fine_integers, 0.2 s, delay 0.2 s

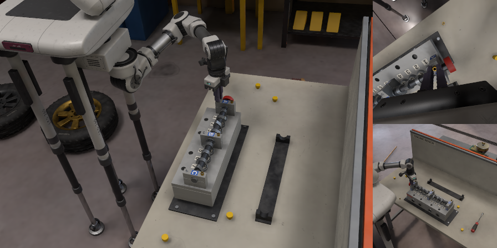R 616 51 1016, 0 0 -100, 30 95 0, 9. Base. Camera 1006 -1088 1997, -32 66 -68, 93 34 -11
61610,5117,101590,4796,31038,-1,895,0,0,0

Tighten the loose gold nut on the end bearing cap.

61449,5313,101483,17920,25899,-31,0,9,5,1
